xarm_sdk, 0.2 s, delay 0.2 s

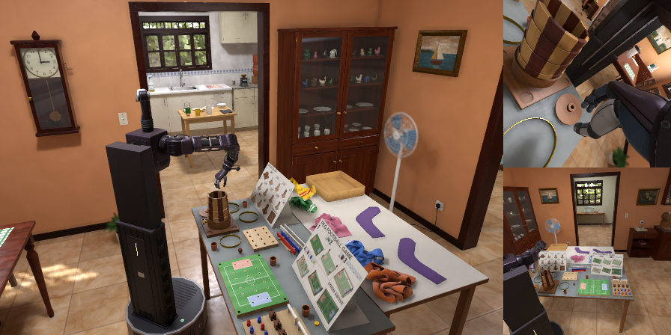R 408 -228 187, 7 7 -100, -89 46 -2, 28, tips 13 19 105, 19 59 106, 5 60 105, -9 34 56, -18 33 50. Base. Camera -1286 -1267 1127, 83 40 -38, 43 -90 -2
arm.set_servo_cartesian([407.8, -228.5, 187.0, -178.6, 5.4, -117.5])
arm.set_gripper_position(293)
arm.move_thumb(13.2, 19.0, 104.8)
arm.move_index(19.5, 59.2, 105.6)
arm.move_middle(5.4, 59.6, 105.2)
arm.move_ring(-8.6, 33.5, 55.8)
arm.move_little(-18.1, 33.2, 50.3)
base.move(0.0, 0.0, 0.0)

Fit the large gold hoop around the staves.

arm.set_servo_cartesian([417.7, -235.6, 156.1, -178.7, 5.6, -123.3])
arm.set_gripper_position(774)
arm.move_thumb(12.6, -6.9, 103.9)
arm.move_index(19.5, 84.7, 105.2)
arm.move_middle(5.4, 85.7, 105.2)
arm.move_little(-17.8, 32.8, 50.9)
